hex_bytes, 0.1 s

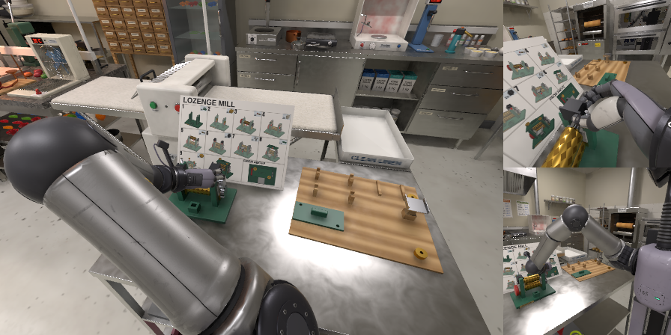R -116 447 509, 16 57 80, 98 0 -19, 22, tips 13 21 105, 20 56 106, 5 56 105, -8 36 47. Base. Head -78 40. Camera 602, 0 64 76, 100 0 0

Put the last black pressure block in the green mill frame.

7C67FF82A800800800E98800800800800800800800800800800800800800800800800800
